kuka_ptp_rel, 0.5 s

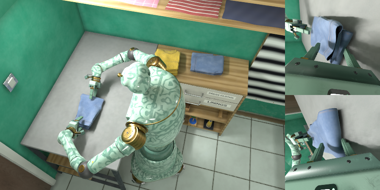R joints 62 42 -72 82 -81 62 -2, 521 -115 40, 1 79 -61, 0 -61 -79, 56. L joints 65 43 -76 83 134 -61 32, 516 109 46, -1 -79 -61, 0 61 -79, 77. Torso joints 299. Base. Camera -117 665 1501, 16 -51 -84, -96 -27 -2

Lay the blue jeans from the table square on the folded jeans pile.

R: PTP_REL {A1 0.11, A2 -0.97, A3 -0.24, A4 -0.06, A5 -0.49, A6 -0.67, A7 1.10}
L: PTP_REL {A1 0.05, A2 -1.03, A3 -0.28, A4 -0.18, A5 -0.93, A6 0.73, A7 0.60}
